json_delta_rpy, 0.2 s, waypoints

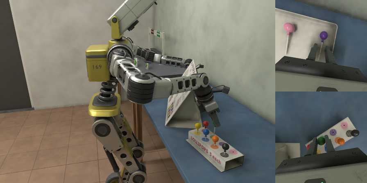R 456 -352 126, 42 0 -91, -1 -100 0, 25. L 602 345 20, 47 8 -88, 17 -99 0, 26. Base. Camera 98 -1196 610, 3 93 -36, 100 -4 -2

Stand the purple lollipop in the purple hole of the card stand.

{"right": {"position": {"x": 0.0, "y": 0.0, "z": 0.5}, "grip": 0.19}, "left": {"rotation": {"roll": -0.1, "pitch": -0.1, "yaw": 0.6}, "grip": 0.00}, "base": {"forward": 0.1, "left": 0.0, "turn_left": 0.0}}
